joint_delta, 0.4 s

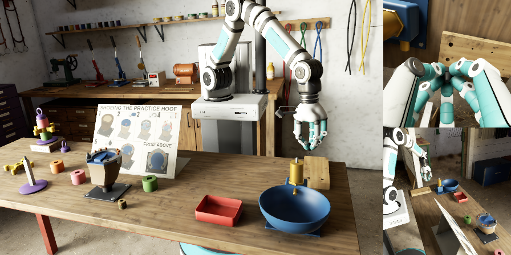R joints -50 27 101 0 47 -86, 421 434 157, 6 7 -100, -72 70 1, 9, tips 0 -17 146, 17 -5 146, 7 9 147, -6 7 146, -11 -4 146. Torso joints 681. Base. Camera 1463 436 596, -87 -37 -33, -36 93 -9

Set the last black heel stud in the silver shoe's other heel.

R580294773499257387491t500508495i490501495m493489493r505493495l511503494 B500500500
